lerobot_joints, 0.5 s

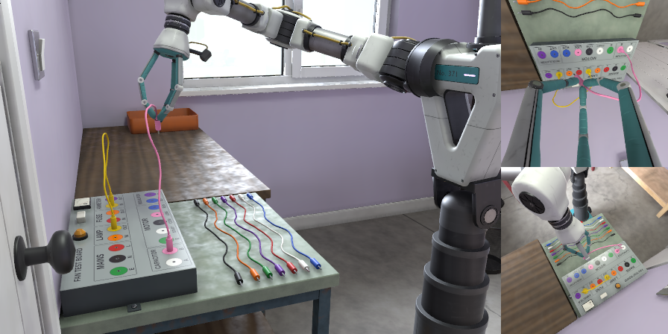R joints 122 61 -102 103 102 -80 -17, 645 -317 295, 30 18 -94, 48 82 31, 9, tips 0 -20 199, 7 0 196, -7 0 196. Torso joints 313. Base. Camera 767 720 474, -31 -91 -29, -95 32 -1
{"j1.pos": 122.1, "j2.pos": 61.4, "j3.pos": -101.7, "j4.pos": 103.2, "j5.pos": 102.1, "j6.pos": -79.6, "j7.pos": -16.6, "grip.pos": 5, "thumb_x.pos": 0.0, "thumb_y.pos": -19.6, "thumb_z.pos": 199.3, "index_x.pos": 7.1, "index_y.pos": -0.2, "index_z.pos": 196.2, "middle_x.pos": -6.7, "middle_y.pos": 0.0, "middle_z.pos": 195.8, "t1.pos": 312.8, "forward.pos": 0.0, "left.pos": 0.0, "turn_left.pos": 0.0}

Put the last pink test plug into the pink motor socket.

{"j1.pos": 109.1, "j2.pos": 72.8, "j3.pos": -105.1, "j4.pos": 111.0, "j5.pos": 98.2, "j6.pos": -48.4, "j7.pos": -10.3, "grip.pos": 7, "thumb_x.pos": 0.0, "thumb_y.pos": -19.7, "thumb_z.pos": 199.3, "index_x.pos": -8.5, "index_y.pos": -1.5, "index_z.pos": 189.8, "middle_x.pos": 8.5, "middle_y.pos": -2.1, "middle_z.pos": 190.4, "t1.pos": 313.5, "forward.pos": 0.1, "left.pos": 0.0, "turn_left.pos": 0.0}
